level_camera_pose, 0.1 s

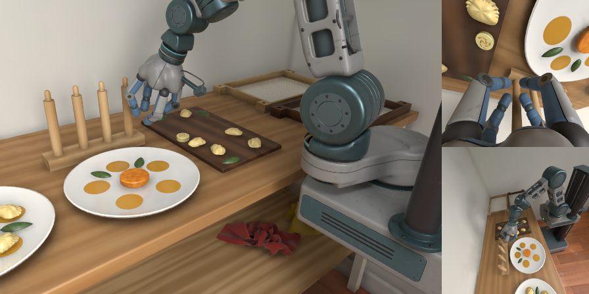R -169 337 844, -41 90 17, -86 -31 -39, 29, tips 0 -24 157, 24 0 157, 0 24 157, -24 0 157. Base. Camera 435, 2 45 89, 100 -4 0
R458584461459590517414469461029t500500500i500500500m500500500r500500500 B500500500

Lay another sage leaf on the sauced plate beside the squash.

R464584473461590520411469466029t500499500i501500500
